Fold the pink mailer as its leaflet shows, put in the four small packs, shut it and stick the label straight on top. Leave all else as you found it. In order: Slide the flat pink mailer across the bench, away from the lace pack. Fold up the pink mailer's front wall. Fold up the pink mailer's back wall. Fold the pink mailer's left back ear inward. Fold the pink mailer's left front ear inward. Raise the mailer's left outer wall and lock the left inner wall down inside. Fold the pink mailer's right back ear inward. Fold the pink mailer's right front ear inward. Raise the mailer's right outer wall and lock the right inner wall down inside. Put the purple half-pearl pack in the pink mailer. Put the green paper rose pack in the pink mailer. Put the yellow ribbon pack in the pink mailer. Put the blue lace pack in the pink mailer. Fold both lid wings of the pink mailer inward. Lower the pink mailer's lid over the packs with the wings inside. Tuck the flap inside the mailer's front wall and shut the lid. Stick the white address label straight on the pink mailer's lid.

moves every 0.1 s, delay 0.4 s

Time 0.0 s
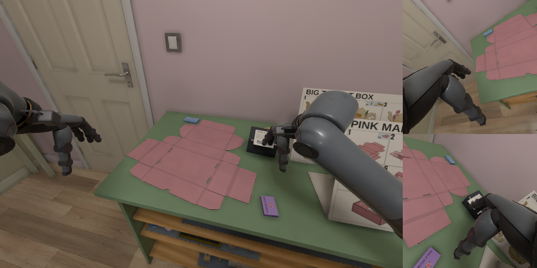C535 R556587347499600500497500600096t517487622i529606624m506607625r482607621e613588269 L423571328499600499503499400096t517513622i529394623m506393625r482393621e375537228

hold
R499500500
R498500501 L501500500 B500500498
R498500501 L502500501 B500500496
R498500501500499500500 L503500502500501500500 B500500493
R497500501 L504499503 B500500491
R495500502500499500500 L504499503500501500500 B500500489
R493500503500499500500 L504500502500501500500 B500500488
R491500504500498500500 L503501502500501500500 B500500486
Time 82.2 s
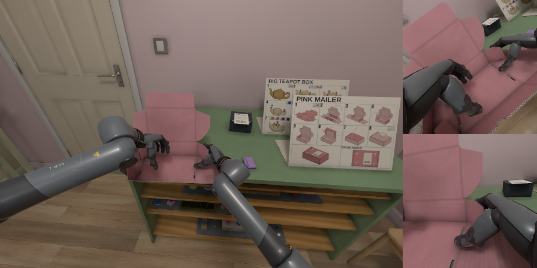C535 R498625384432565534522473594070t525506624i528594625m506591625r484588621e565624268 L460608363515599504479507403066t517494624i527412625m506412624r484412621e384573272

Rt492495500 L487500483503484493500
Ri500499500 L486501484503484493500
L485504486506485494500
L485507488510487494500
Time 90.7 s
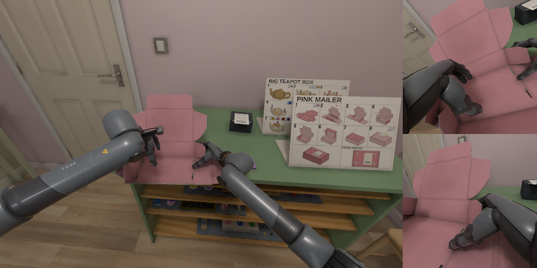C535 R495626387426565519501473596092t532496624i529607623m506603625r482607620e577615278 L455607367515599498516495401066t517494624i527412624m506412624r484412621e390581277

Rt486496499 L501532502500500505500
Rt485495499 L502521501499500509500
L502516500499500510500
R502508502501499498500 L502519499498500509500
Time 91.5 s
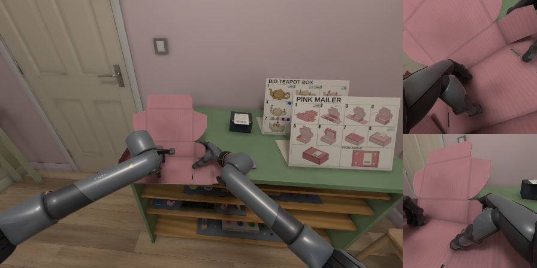C535 R495626387426565519502473596091t530498625i529607623m506603625r482607620e576615279 L455629372500600496512496401065t517494624i527412624m506414623r484412621e397587282

R501493506492496507500t507501501e510483512 L509521505m500494501
R500494505496498507500t512503502i500498500 L510522505i500497501
R500496505497499507500t511504502 L507524501m500493501
R499497504499500506500 L503526498493501500500
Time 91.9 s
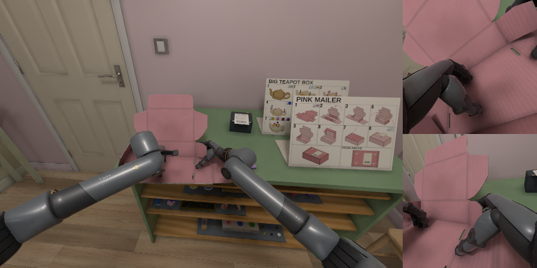C535 R496624388421560507499487599096t516492623i529607623m506603625r482607620e580610283 L457629373497600498511499401063t517495624i527414624m506415624r484412621e398587284

R497500499502504500500i500498501 Li500496501m500494501
R495503494505507494500i500498501 Li500496500
R495505493507510491500i500495501 Lm500494500
R494508495508512489500i499493502
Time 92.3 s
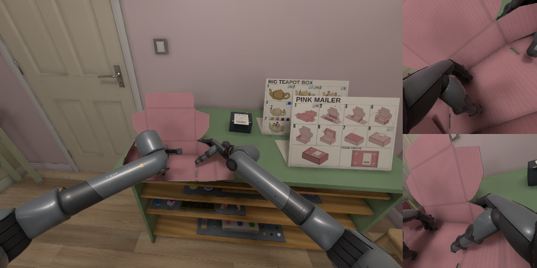C535 R496621388414552501498494600094t527494624i529606623m506603625r482607620e583606286 L459629376497600499512499401064t517494624i527414625m506413625r484412621e401587286

R493509497507512487500i499492503 Lt500502499i500496500
R493511499506511488500i499492503 L500526498
R495516501504507493500i499489503 Lm500497501
R496520502501502497500 Li500496501
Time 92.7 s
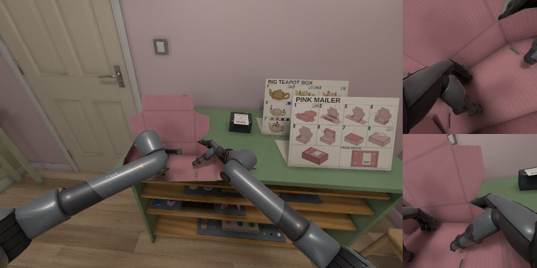C535 R496621386420558516509485598093t528495624i529606623m506603625r482607620e579613280 L459629376497600499512499401065t517494624i527413625m506411625r484412621e401588286

R497516503i499490502 L501526499t499502500
Ri499489503 Lm500498501
Lt499501501i500495500
Ri499488503
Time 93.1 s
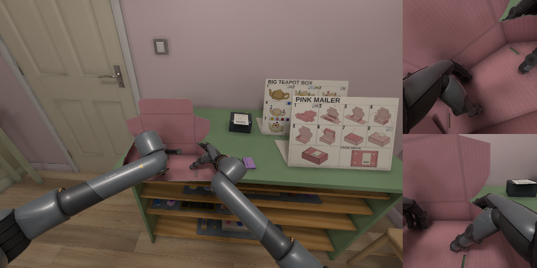C535 R495625385432566532520475595092t528495624i529604624m506603625r482607620e569621273 L459629376497600499512499401066t517494623i527413624m506410624r484412621e401588286

Ri499487503 Lm500499501
R498508502 Lt500501500i501494500
R501505502
R504501503
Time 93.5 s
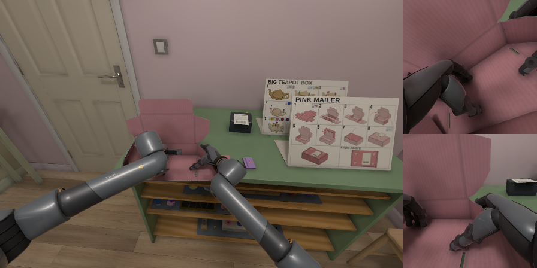C535 R495626385432566532520475595091t529495624i529603624m506603625r482607620e568622272 L458629376497600499512500401066t517495623i527413625m506410625r484412621e401588286

R506498503 Lm500499501
R508496504499499500500 Li501493500
R508496509497498502500 Lm500500501
R508498515494497503500
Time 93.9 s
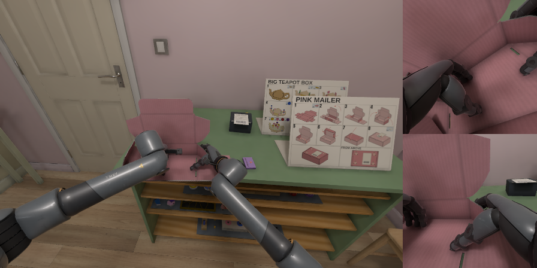C535 R495626385432566532520475595090t529495624i529601625m506603625r482607620e569622272 L459629376497600499512499401066t516495624i527414625m506411625r484412621e401588286

R508500518493496504500 Li501492499
R511501520492496505500i500498500
R519500524490497506500
R528499528487498507500i500501500 Lm500501501
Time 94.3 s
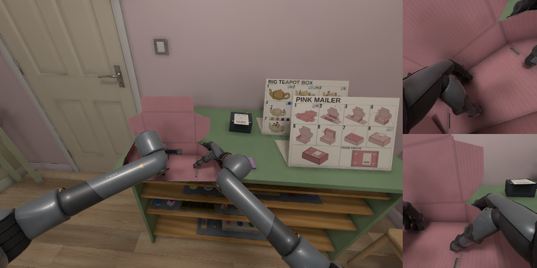C535 R499623386430566528518478596087t529495624i528594626m506603625r482607620e572620274 L459629376497600499512500401066t516495624i527413625m506411625r484412621e401588286

R535498524486499509500i501509499e520474518 Li501491500
R536496520486500511500t496497499i501511498r500499500
R526495522486502512500t493496499r500498501 Lt501500500
R512494527487502512500t491496499r500497501 Lm500502501
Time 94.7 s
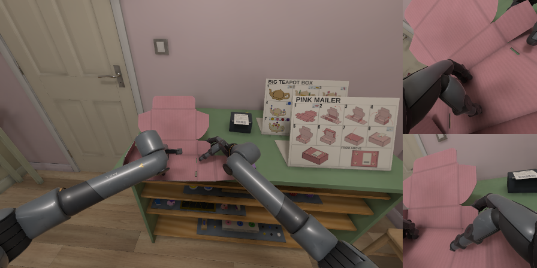C535 R505621394423562515514493599085t529495624i528592627m506603625r482607620e578612282 L459629376497600499512499401066t517495624i527413624m506411624r484412621e401588286

R503495531487502513500t493498499 Li501491500
R499496530488502512500
R499500520492502507500t498499500 Li501490500m500503501
Rt498499500
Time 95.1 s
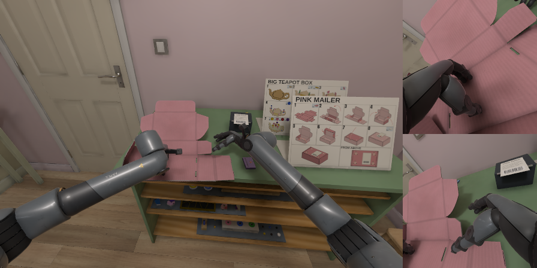C535 R517617402414550504514515598094t524492624i529602625m506603625r482605621e584602290 L459629376496600499512499401066t517495624i527413624m506410624r484412621e401588286

R500504505
hold
R498505504500500500500t500504501i500498500m500498500r500497500 Li501489499
R487508503501496502500t500507501i500495500m500495500r500495500 Lm500504500
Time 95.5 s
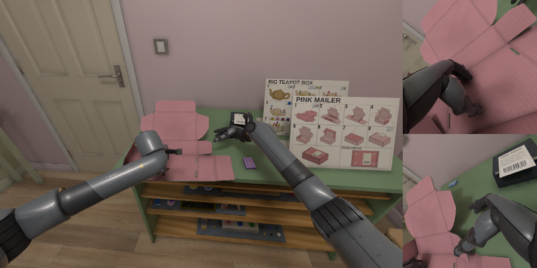C535 R517613410407537500512530595096t518490623i529603625m506603625r482604621e576595298 L459629376497600499511500401066t517495623i527413625m506411625r484412621e401588286

R475511502501493505500
R469511501501492506500t500504500i500496500m500495500r500495500
R469511501502491506500i500499500m500499500r500496500 Lm500505500
R470511501502491506500t500510501i500494501m500497500
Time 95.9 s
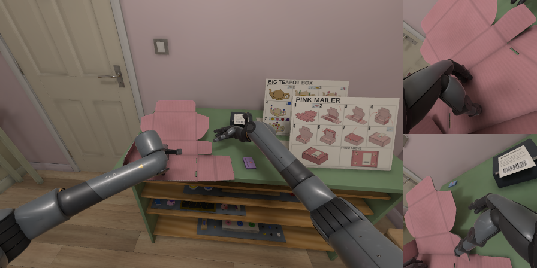C535 R516613410407537500511529595092t517493624i529601625m506602625r482602621e576595299 L459629376497600499511500401066t517495623i527413625m506410625r484412621e401588286

R472510500501492506500t500501500i500499500m500499500 Lt501500501m500505501
R482500494502494503500t500508501i500495501m500497500 Li501488499
R493491486504496499500t500512500i500492500m500495500r501494500
R498491479507498497500t500496499i500501499m500499500r500499500
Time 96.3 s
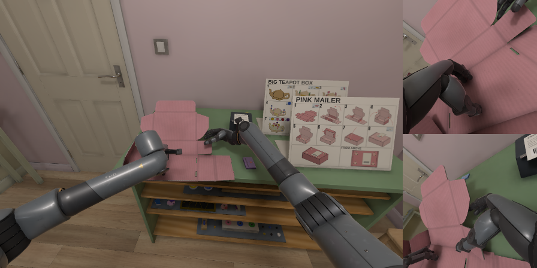C535 R503616408405529488496526596082t517499624i528596625m506597625r483596621e568594301 L459629376497600499511499401066t517495623i527413625m506412624r484412621e401588286

R499497477509500497500m500501500r500501500
R498506479511503495500i501507499e526523474
R497513482513505493500i500504500e522521474 Lt500500499m500502500
R497517485513506491500e513520475
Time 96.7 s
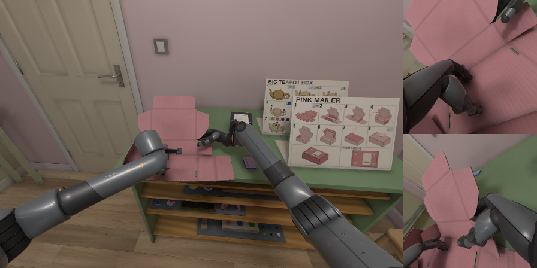C535 R497613402405527482488520597065t517510625i527589626m506593625r483593621e565596301 L459629376497600499511499401065t517494624i527413625m506413625r484412621e401588286

R496518491511507490500 Li501487499
R495516495510508488500i500498500
R496512498509509487500i500496500
R496511499509510487500 Lt501501500
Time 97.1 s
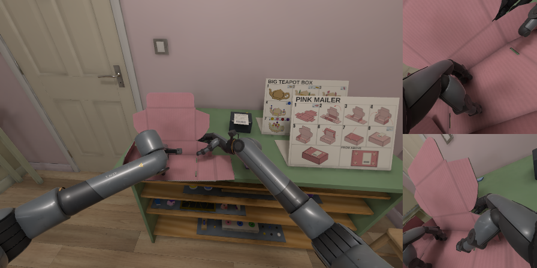C535 R496615392408539494495503600080t517499624i528598624m506595625r483595621e576606289 L459629376497600499511499401065t517494624i527413625m506412625r484412621e401587286

R496512500508510487500i499494501
R495513500508510487500i499494502
R495513500507509488500i499493502 Lm500503501
R496516501504505492500
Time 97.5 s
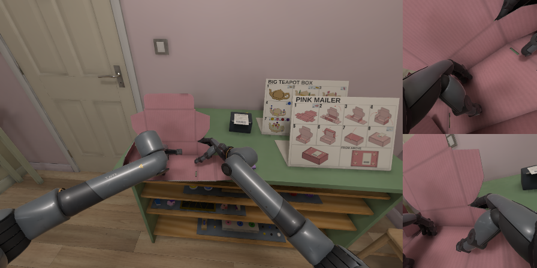C535 R496620388417554513507486599081t517499624i528599624m506595625r483595621e576614281 L459629375497600499511500401065t517494623i527412625m506412624r484412621e401588286

R498519503i499493501 Lt501501501
R499518504
R498517505t497498500
Rt494498500 Li499506500
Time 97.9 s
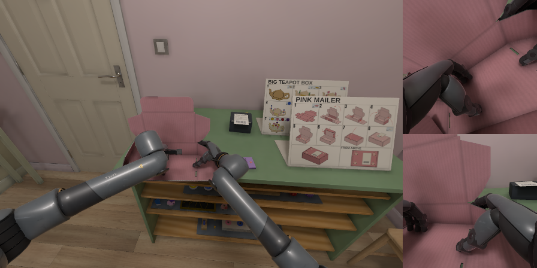C535 R495623387431565532517472594080t517499624i528597624m506595625r483595621e566622274 L459629376497600499511500401066t517494623i527412625m506412625r484412621e401588286

Rt492497500 Li499510501m500500502
Rt491497499 L501522497i499512501
Rt490496499 L501507498t501498500i499513501m500499503
Rt489496498 L500490497495500499500i499515501
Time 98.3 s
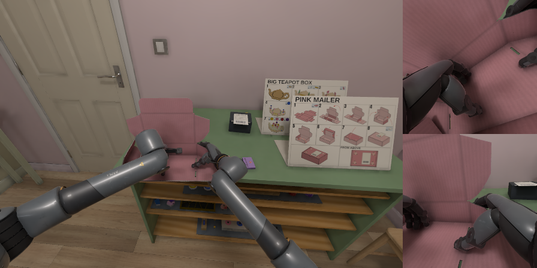C535 R495625387431565532517472594078t522500624i528595625m506595625r483595621e565622272 L458629376496600497512498401072t517496624i528401624m506414623r484412621e401587287

Rt488497498 L498480490500496495500i499512500m500500502
R499515502t487498498 L495475482506491492500i500501500m500500499e481497484
Rt486499499 L493478476508488491500i500496500
Rt485499499 L493480475508488490500t499500500
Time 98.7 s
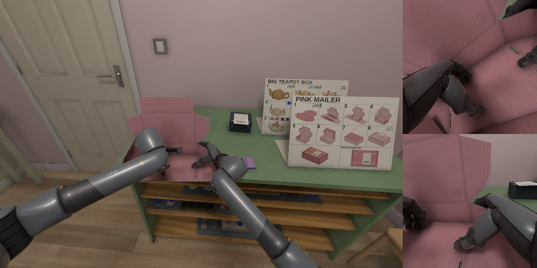C535 R495624387431565531517473595079t522499624i528594625m506595625r483595621e565622272 L459628374496600495512495401067t517495624i527411625m506412625r484412621e401587286

Rt485499498 L494482476508488490500i500497500
Rt485499498 L494482476509488490500
Rt484499498 L492485476509488490500
Rt484499498i500497501 L490489478509488491500
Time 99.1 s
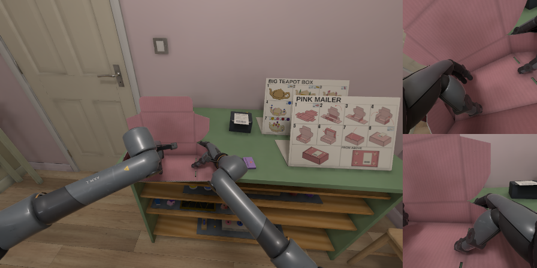C535 R494624387430565531517473595079t521498624i528594625m506595625r483595621e565622272 L457618366507600505525503403064t517494624i527414625m506413625r484412621e395586280

Rt483499498 L487495482510489493500
Rt483499498 L484501485512490495500e487503470
Rt482499498i500497500 L482506487513490496500
L480510489514490497500
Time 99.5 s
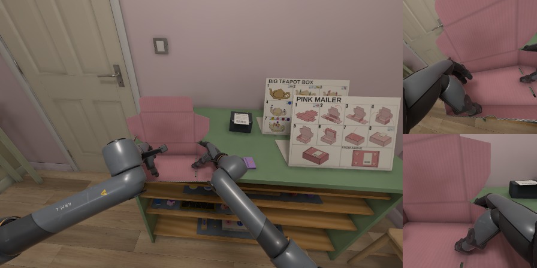C535 R494624386430565531517474595079t520498624i528594625m506595625r483595621e565622272 L455609355520595522544512411065t517494624i527412625m506412625r484412621e388589269

L479512490514490497500
Ri500498500 L478514490514490497500
Rt483499497 L477515494515491496500e497504468
L477516498516493496500e498503470
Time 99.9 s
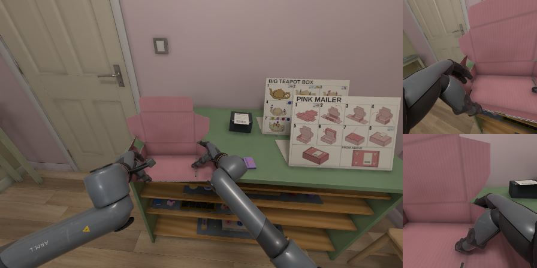C535 R494624386430565531518474595079t519498624i528594625m506595625r483595621e565622272 L447609348521587544559524423065t517494624i527412625m506412625r484412621e382590255

L477517502516495495500e499503473
L479518505515498495500
L487512505510499497500
hold
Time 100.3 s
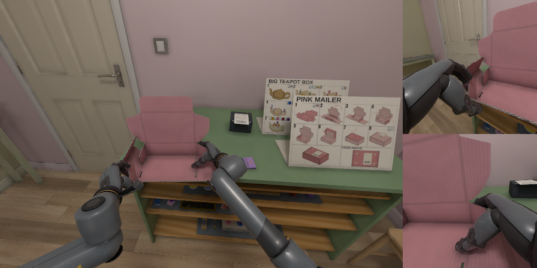C535 R494624386430565530517474595079t519499624i528594625m506595625r483595621e565622272 L437614345517573566570537440065t517494624i527412625m506412625r484412621e380593240

Ri500498501
hold
hold
hold
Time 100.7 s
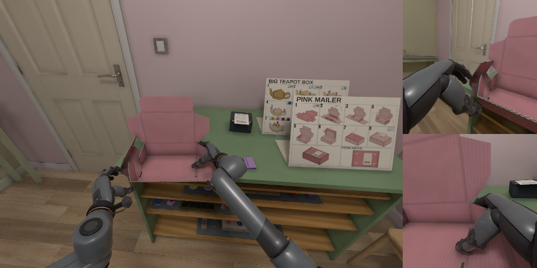C535 R494624386430565530517474595079t518498623i528594625m506595625r483595621e565622272 L430618346518559579574544450065t517494624i527412625m506412625r484412621e381595231

L500502503
Rt483499498i500497500
hold
hold
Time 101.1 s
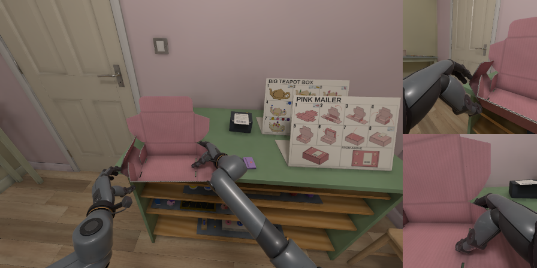C535 R494624386430565531518474595080t518498623i528595625m506595625r483595621e565622272 L430618346518559579574544450065t517494624i527412625m506412625r484412621e381595231

Rt483498498 Le503506496
L501501502e512520487
Le520529481
Rt483498497 Le525531480
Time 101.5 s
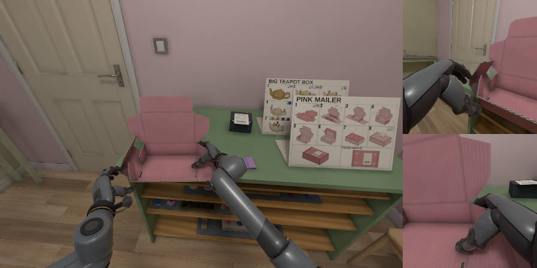C535 R494624386430565530518474595079t518499624i528595625m506595625r483595621e565622272 L430618346518559579574544450065t517494624i527412625m506412625r484412621e381595231

Rt489497498r500498500 Le528531481
Rt496502500i500496501m500499500r501494500 L500501503e531530482
Rt498505501i500495501m500498500 Le533527484
Rt497504501i500496501 L500501502500500500500e536525484
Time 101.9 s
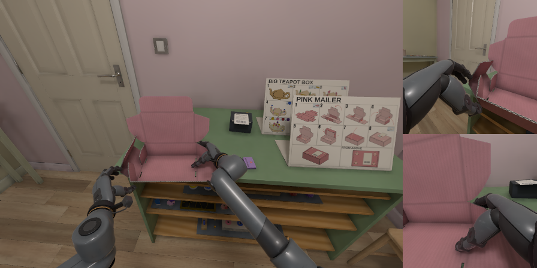C535 R494624386430565530517474595079t518499624i528594625m506595625r483595621e565622272 L431619346518559578574544450065t517494624i527412625m506412625r484412621e386603227

Ri500496500r500498500 Le538524486
Rt494504500m500499500 L499501502e540522488
Rt494506500i500495500m500499500 Le541519490
L500501502501500500500e543516492
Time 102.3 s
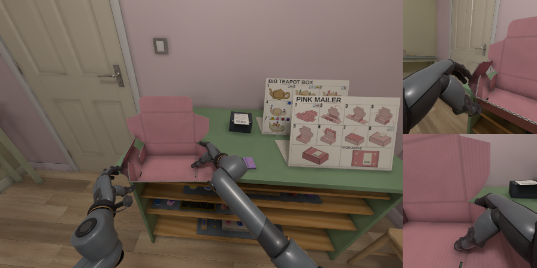C535 R494625386430565530517474595078t522499625i528594625m506593625r484590621e565622272 L430619346518560578574544449065t517494624i527412625m506412625r484412621e399615219

Rt493504500 Le542513494
Rt493502500i500496501 L499501502e528507497
Rt493501500i500497501m500501500 Le511502499
Rt493500500
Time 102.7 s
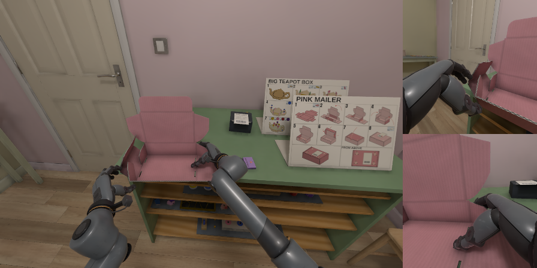C535 R494625386431565530516473595076t524500625i528594624m506592625r484588621e566622272 L430618346518560578574544449065t517494624i527412625m506412625r484412621e416625214

Rt493500500i500498500
Rt493499500
L499501502499499499500
L496498502498495497500
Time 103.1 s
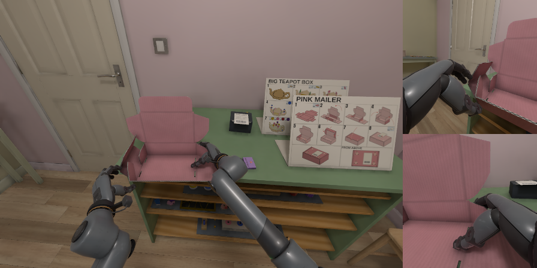C535 R494625386431565530516473595077t524500624i528594625m506592625r484588621e566622272 L430618346518559578574544449065t517494624i527412625m506412625r484412621e428628212

Rt492500500 L494495504496490495500
Rt492501500i500497501 L496495509493491495500e502505524
Ri500496501 L499496515492495496500e495504530
Rt492503500m500499500 L501497518492498498500e496503531
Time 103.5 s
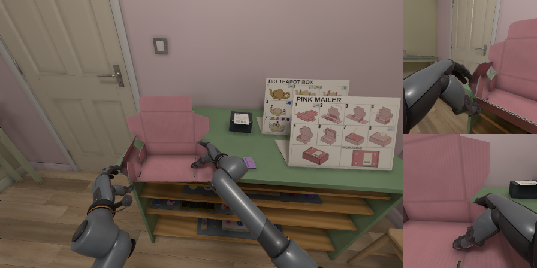C535 R494625386431565530516473595078t524500625i528595624m506593625r484588621e566622272 L430618346518560578576543450065t517494624i527412625m506412625r484412621e428628213

Rt493505500i500494501 L502498518493500500500t501500500e497502529
L503499518494502503500e495500525
Rt492505500 L503500518495503505500
Rt492503500 L503501518495503506500t502500500
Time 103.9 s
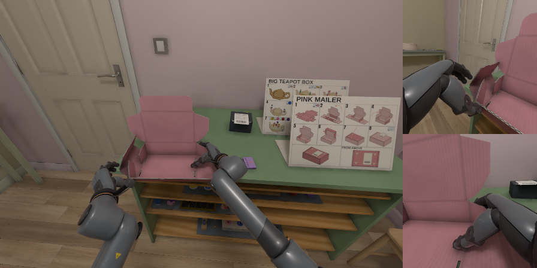C535 R494625386431565531516473595077t525500625i528595625m506593625r484588621e566622272 L429616350514566574583533455065t516494624i527412625m506412625r484412621e430630222

R501512502t492501500i500495501 L504501517496503506500
Rt491499500i500496501m500501500 L503501511498502504500
Rt491498499i500496500 L501501505
R500511502500500498500t491497499 Lt503500500
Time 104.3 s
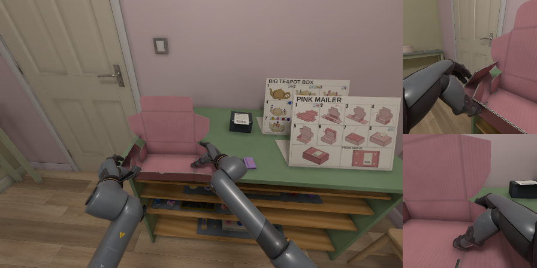C535 R494625386431565531517473595075t526502625i528595625m506592625r484588621e565622271 L430615357513573568580533450066t516495624i527412625m506412625r484412621e428630233

Rt491498499
Rt491497500i500497501
Lt503499500
hold
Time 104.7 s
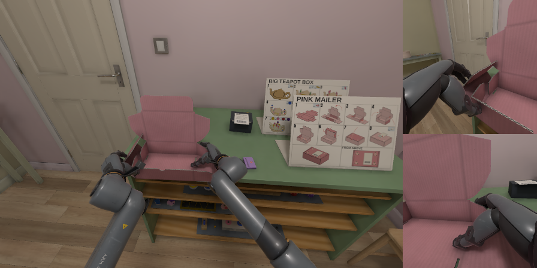C535 R495625386431565532518473595075t526502625i528595624m506593625r484588621e565622271 L431615360511575565577535447066t516495624i527412625m506412625r484412621e426630238

Rt491496499
Rt491499499i500495500 L500502502
Rt491501500i500494501m500499500 L500503503502506501500
Rt491500500i500495501 L500504505504513503500
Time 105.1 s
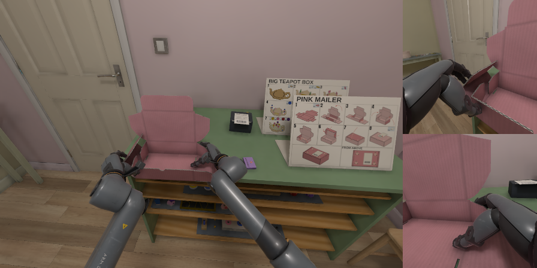C535 R495625386431565531518473595076t526502625i528596625m506593625r484588621e565622271 L431615360511575565577535447066t517495623i527412625m506412625r484412621e426630238

Rt491499500i500496501m500500499 L500505506506515503500
Rt491498499i500496500m500501500 L500506506506516503500
R500511502t491497499i500497500 L500506507505516503500t500499500e472489491
L501505507504516502500i500501501
R499511502t491496500 L501504507502517500500t499499500
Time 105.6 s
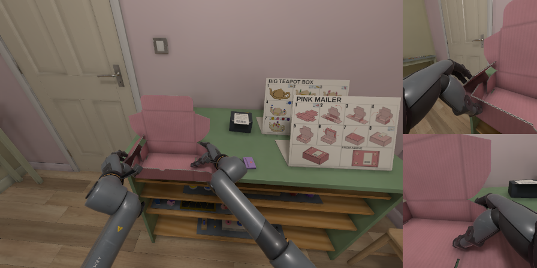C535 R494625386431565531518473595075t526502625i528595624m506593625r484588621e565622271 L431616360514574566573537442066t518495623i527412625m506412625r484412621e422629236

L502503508500518500500i500501500
Rt491496499 L503502508499518500500m500503500
L503503508498517501500t499498500m500504500
L504503508498517503500t500497501i500499500
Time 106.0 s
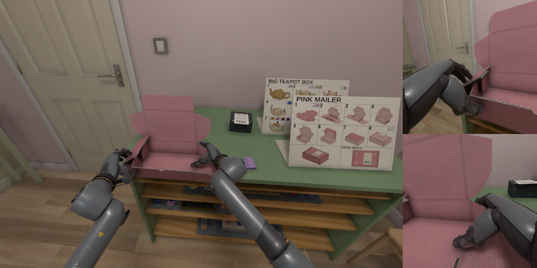C535 R495625387431565532518473595076t526502624i528596624m506593625r484588621e565623271 L431617363528569567553547429067t519495623i527412625m506410625r484412621e411624232

L505502507498516504500m500505501
L502502506498510503500
Lt501496501
Lt501495500m500503500
